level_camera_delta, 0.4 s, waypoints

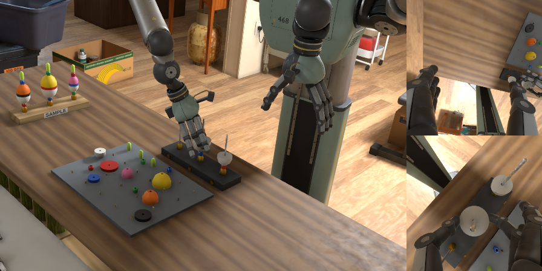R 55 743 1393, 49 87 -4, -5 -2 -100, 49, tips 0 -34 145, 23 86 140, 0 33 146, -23 90 139. L 249 498 1084, 0 100 0, -82 0 57, 126, tips 0 76 145, 23 -74 147, 0 -74 147, -23 -74 147. Base. Camera 844, 4 46 88, 100 -8 0

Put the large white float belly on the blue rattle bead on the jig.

R501505501500500500485t500504499i500500500m500493499r500504498 L500500500 B500500500
